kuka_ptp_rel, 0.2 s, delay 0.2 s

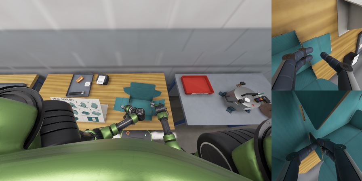R joints -13 -18 96 -20 -60 -52, 429 -128 56, 49 44 -76, 0 87 50, 0, tips 0 -7 144, 12 7 146, -12 11 146. L joints -52 -13 95 -62 -113 -67, 328 144 115, 22 41 -88, 31 83 46, 20, tips 0 19 145, 12 -18 147, -12 -18 147. Torso joints 797. Base. Camera 94 8 983, 46 6 -89, 12 -99 0

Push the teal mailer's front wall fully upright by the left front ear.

L: PTP_REL {A1 2.66, A2 3.33, A3 -3.96, A4 -0.93, A5 0.22, A6 -0.96}
L: GRIP(20.0)
L: SET_index({index_x 0.0, index_y -0.9, index_z -0.3})
